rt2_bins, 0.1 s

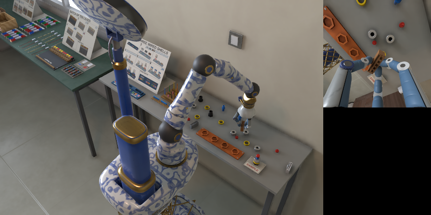R 475 -144 909, 2 4 -100, 46 -89 -3, 15, tips 0 -20 146, 9 9 144, -9 9 143. Base. Camera -651 -710 2099, 51 55 -66, 70 -71 -4

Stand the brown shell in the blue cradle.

0 126 147 128 129 127 137 254 128 128 128 128 128 128 128 128 128 128 128 128
